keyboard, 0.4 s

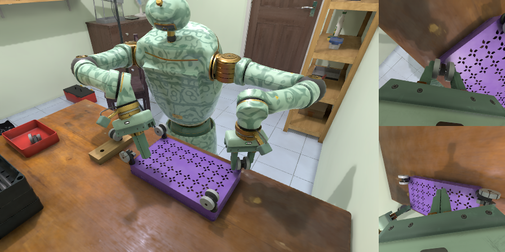R -128 420 458, 32 88 -36, -88 42 24, 0. L 161 474 465, 0 100 -2, -100 -1 -6, 36. Base. Camera 549, 0 57 82, 100 0 0

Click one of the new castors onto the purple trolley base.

R> z5 L> f10 s1 x10
